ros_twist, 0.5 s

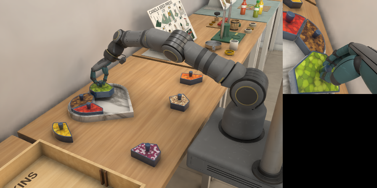R 672 -1 875, 0 1 -100, 75 66 1, 11, tips 13 27 104, 20 51 105, 6 51 105. Base. Camera -76 826 1467, 47 -72 -51, -85 -53 -2

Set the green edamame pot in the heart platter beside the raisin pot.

twist: {linear: {x: 0.006, y: 0.001, z: -0.026}, angular: {x: 0.00, y: 0.00, z: 0.00}}
gripper: {position: 0.000}
thumb: {thumb_x: 0.000, thumb_y: 0.000, thumb_z: 0.000}
index: {index_x: 0.000, index_y: 0.000, index_z: 0.000}
middle: {middle_x: 0.000, middle_y: 0.000, middle_z: 0.000}
cmd_vel: {linear: {x: 0.000, y: 0.000}, angular: {z: 0.000}}
